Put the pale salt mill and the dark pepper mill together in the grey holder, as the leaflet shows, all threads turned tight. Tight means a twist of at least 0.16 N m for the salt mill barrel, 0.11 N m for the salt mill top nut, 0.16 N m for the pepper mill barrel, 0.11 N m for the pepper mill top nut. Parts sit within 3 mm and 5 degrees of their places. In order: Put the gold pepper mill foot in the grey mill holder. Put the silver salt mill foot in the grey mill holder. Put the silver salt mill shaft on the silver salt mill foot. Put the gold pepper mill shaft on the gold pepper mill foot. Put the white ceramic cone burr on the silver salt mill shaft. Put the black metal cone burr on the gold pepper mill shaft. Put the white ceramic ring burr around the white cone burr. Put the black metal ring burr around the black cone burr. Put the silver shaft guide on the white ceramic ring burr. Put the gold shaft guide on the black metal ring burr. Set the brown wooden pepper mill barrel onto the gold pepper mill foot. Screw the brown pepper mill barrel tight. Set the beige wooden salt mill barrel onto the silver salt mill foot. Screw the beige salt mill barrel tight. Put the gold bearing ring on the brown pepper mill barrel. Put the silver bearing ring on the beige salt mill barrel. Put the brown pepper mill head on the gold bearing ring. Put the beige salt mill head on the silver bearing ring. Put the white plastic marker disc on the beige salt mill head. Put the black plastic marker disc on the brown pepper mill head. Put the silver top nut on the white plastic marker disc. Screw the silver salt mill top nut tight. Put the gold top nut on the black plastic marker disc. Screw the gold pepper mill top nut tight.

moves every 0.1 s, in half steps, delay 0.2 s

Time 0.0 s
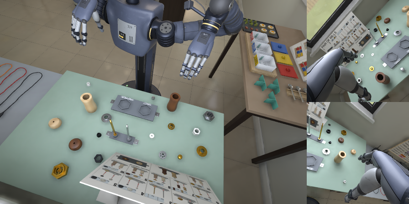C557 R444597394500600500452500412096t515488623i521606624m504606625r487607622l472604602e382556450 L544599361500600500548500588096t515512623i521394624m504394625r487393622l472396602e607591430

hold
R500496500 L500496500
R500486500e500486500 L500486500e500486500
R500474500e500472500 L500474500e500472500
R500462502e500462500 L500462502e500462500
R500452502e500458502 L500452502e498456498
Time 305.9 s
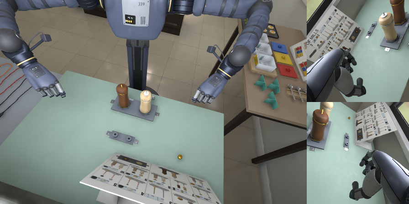C557 R413629341500600500578500437029t516517607i516577608m506544574r490540566l478539559e351582421 L563630343500600500576500565023t516480606i516427608m506457574r490460566l479461560e623568423

B536500500
B530500500
B515500499
hold
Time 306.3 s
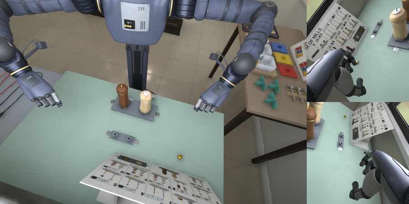C557 R413630327500600500578500437029t516517607i516577608m506544574r490540566l478539559e351582410 L563630329500600500576500566023t516480606i516427608m506457574r490460566l479461560e623568413

hold
hold
hold
hold
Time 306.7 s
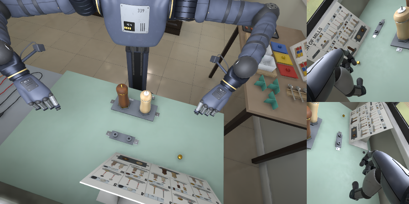C557 R413629327500600499577500437029t516517607i516577608m506544574r490540566l478539559e351582407 L563629329500600500576500565023t516480606i516427608m506457574r490460566l479461560e623568409

hold
hold
hold
hold
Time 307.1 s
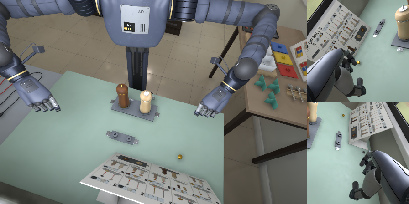C557 R413630325500600500578500437029t516517607i516577608m506544574r490540566l478539559e351582407 L563630327500600501576499565023t516480606i516427608m506457574r490460566l479461560e623568409

R510502480502506500500
R522504460502514500500
R533512446502522498500
R537520438504526498500
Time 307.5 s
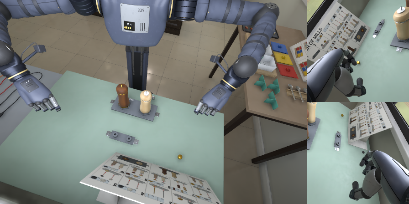C557 R414630324500600500576500435029t516517607i516577608m506544574r490540566l478539559e351583405 L563629328500600500576500565023t516480606i516427608m506457574r490460566l479461560e623568409

R543530428504530498500
R545536422504534498500
R547544418504536496500
R547546418502534496500
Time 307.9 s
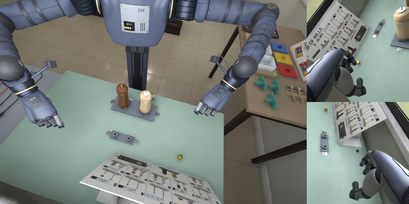C557 R423635310502600503561501421029t516517607i516577608m506544574r490540566l478539559e357589392 L563629328500600500576500565023t516480606i516427608m506457574r490460566l479461560e623568409

R545548422502534498500
R545548424502536498500e559526437
R545550424502536496500
R545552424500536496500
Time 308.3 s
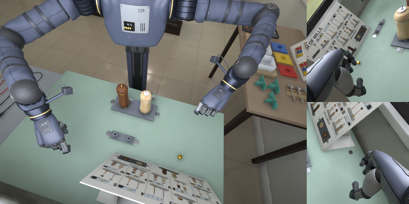C557 R433645293506600506539503408029t516517607i516577608m506544574r490540566l478539559e368597377 L563630328500600500576500565023t516480606i516427608m506457574r490460566l479461560e623568409

R543558426500536496500
R543558428502536496500
R541558434502534496500
R539554440500532496500
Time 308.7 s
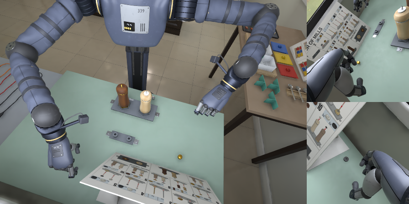C557 R442656277511599506514504401029t516517607i516577608m506544574r490540566l478539559e383603365 L563630328500600500576500565023t516480606i516427608m506457574r490460566l479461560e623569409

R532550450498528498500
R524544460498522498500
R518536470500516498500
R512528480500514498500
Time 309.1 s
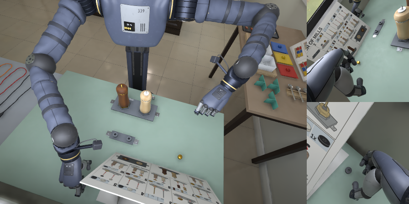C557 R451667265515599504492505400029t516517607i516577608m506544574r490540566l478539559e401608357 L563630328500600500576500565023t516480606i516427608m506457574r490460566l479461560e623569409

R506516490
hold
hold
hold
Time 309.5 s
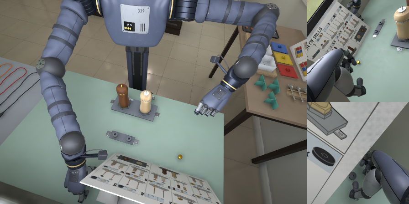C557 R453672262516599503485506401029t516517607i516577608m506544574r490540566l478539559e410610354 L563630328500600500576500565023t516480606i516427608m506457574r490460566l479461560e623569409

hold
R502518502t501505499i501496500
R504534502t501506499i501495500
R504538502i501495500
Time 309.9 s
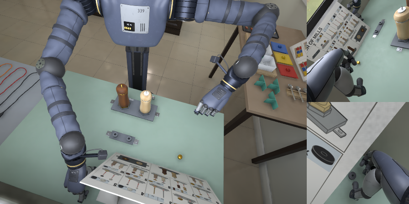C557 R453672262516599503485505401029t516517607i516577608m506544574r490540566l478539559e410610354 L563630328500600500576500565023t516480606i516427608m506457574r490460566l479461560e623569409

R504528500t500501499i500499499r500500499
R502516502t500503499i500496498m500500498r500500498l501501499
Rt500499500i500499500m500500501r501500500l501500500
Rt500501500i501495500m500500499r500500499l500500499
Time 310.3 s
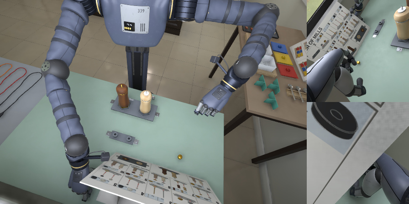C557 R454679262516599503485505401021t517522606i517572607m506544574r490540566l478539559e413613355 L563630328500600500576500565023t516480606i516427608m506457574r490460566l479461560e623569409

Rt500506499i501492499m500500497r500500497l500500498
Ri501492498m500500497l501500497
Rt500502500i500497500m500500497r500500497l501501497
Rt501501500i500499501m500500497r500500497l501501498
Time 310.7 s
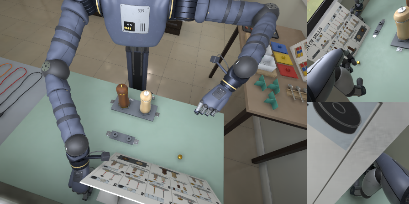C557 R454679262516599503485505401014t517525605i518566606m506544572r490540564l478539557e413613355 L563630328500600500576500565023t516480606i516427608m506457574r490460566l479461560e623569409

Rm500500497l500501498
Rm500500497r500501497l500501498
Ri500499501m500500497
Rm500500499r500501499
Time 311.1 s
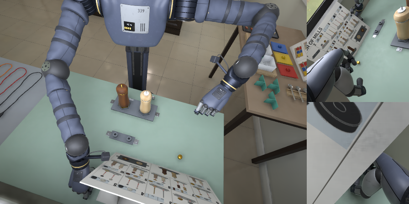C557 R454679262516599503485505401011t517528605i518563606m506544568r490540561l479540554e413613355 L563629328500600500576500565023t516480606i516427608m506457574r490460566l479461560e623569409

Ri500499501l500500501
Rt500501500m500500501r500501501
R500500500t500502500i500498500m500500501
R500490502e492490498
